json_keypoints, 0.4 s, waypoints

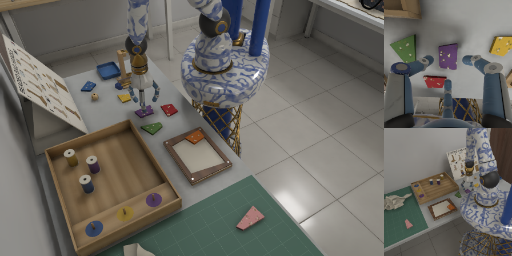R 227 -230 52, 0 1 -100, -95 -32 0, 65, tips 0 -40 147, 35 21 147, -35 20 147. Base. Camera 1060 195 808, -69 -19 -70, -27 96 0
{"arm": {"points": [227.1, -230.7, 172.4, 266.9, -216.3, 52.3, 186.4, -243.9, 52.5], "thumb": [0.0, -40.5, 146.8], "index": [35.2, 20.5, 146.5], "middle": [-35.1, 20.1, 146.8]}, "base": [0.0, 0.0, 0.000]}

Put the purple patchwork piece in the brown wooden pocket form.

{"arm": {"points": [227.4, -231.3, 132.9, 267.5, -216.4, 12.9, 186.6, -244.5, 12.9], "thumb": [0.0, -40.7, 146.9], "index": [35.8, 20.4, 146.5], "middle": [-35.4, 20.1, 146.8]}}
